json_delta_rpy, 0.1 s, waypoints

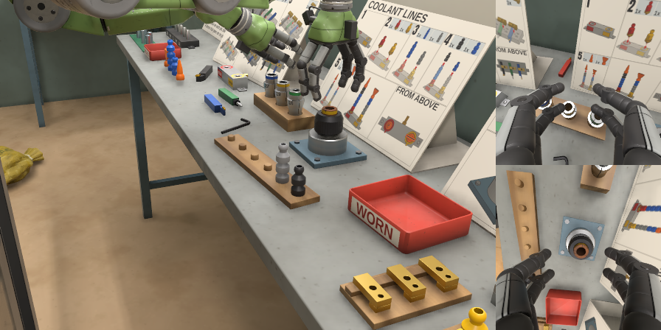R 561 -3 146, 0 0 -100, 97 22 0, 81, tips 18 -49 147, 18 48 147, -18 48 147, -18 -48 147. L 562 218 159, 79 23 -57, 29 -96 0, 42, tips 18 29 146, 18 -29 147, -18 -29 147, -18 29 147. Base. Camera 63 -880 456, 31 84 -43, 94 -35 0

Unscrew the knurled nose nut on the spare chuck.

{"right": {"position": {"x": 1.4, "y": 1.5, "z": -6.7}, "grip": 0.60, "thumb": {"thumb_x": 0.0, "thumb_y": 5.0, "thumb_z": 0.0}, "index": {"index_x": 0.0, "index_y": -5.0, "index_z": 0.0}, "middle": {"middle_x": 0.0, "middle_y": -5.0, "middle_z": 0.0}, "ring": {"ring_x": 0.0, "ring_y": 5.0, "ring_z": 0.0}}, "left": {"position": {"x": 0.7, "y": -0.3, "z": -0.7}, "rotation": {"roll": -0.1, "pitch": 0.0, "yaw": 0.4}, "thumb": {"thumb_x": 0.0, "thumb_y": 0.2, "thumb_z": 0.0}, "index": {"index_x": 0.0, "index_y": -0.3, "index_z": 0.1}, "middle": {"middle_x": 0.0, "middle_y": -0.3, "middle_z": 0.1}, "ring": {"ring_x": 0.0, "ring_y": 0.3, "ring_z": 0.1}}, "base": {"forward": -0.3, "left": 0.2, "turn_left": 0.0}}
